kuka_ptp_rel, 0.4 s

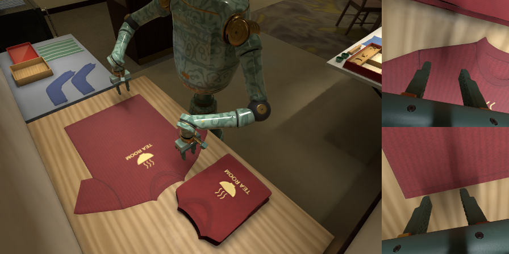R joints 37 57 -65 102 83 -87 -21, 374 -323 94, 1 0 -100, 100 -1 1, 47. L joints 23 47 -44 101 80 -104 -21, 373 299 89, -1 1 -100, 100 -2 -1, 46. Torso joints 468. Base. Camera 771 785 949, -44 -52 -73, -77 64 0

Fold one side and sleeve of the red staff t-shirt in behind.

R: PTP_REL {A1 0.55, A2 1.23, A3 0.35, A4 2.22, A5 0.28, A6 -0.59, A7 1.16}
L: PTP_REL {A1 2.32, A2 2.18, A3 -2.82, A4 2.06, A5 0.92, A6 1.32, A7 1.73}
SET_torso({t1 -35.9})
